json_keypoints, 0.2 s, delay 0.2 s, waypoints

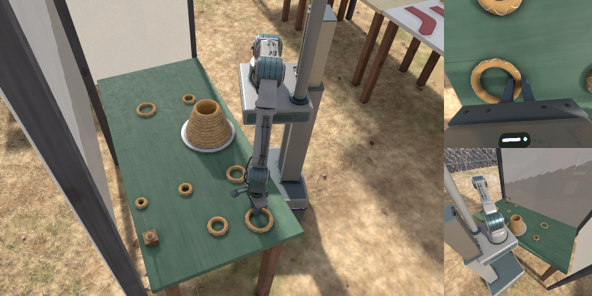R 147 579 15, -1 1 -100, 34 -94 -1, 16. Base. Camera 293 1309 1207, -2 -66 -75, -100 3 0
{"arm": {"points": [147.4, 578.5, 134.9, 140.7, 596.3, 15.0, 152.8, 562.3, 14.7]}, "base": [0.0, 0.0, 0.000]}

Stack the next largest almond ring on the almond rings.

{"arm": {"points": [148.3, 576.3, 156.6, 141.9, 591.8, 36.6, 153.4, 560.5, 36.6]}}
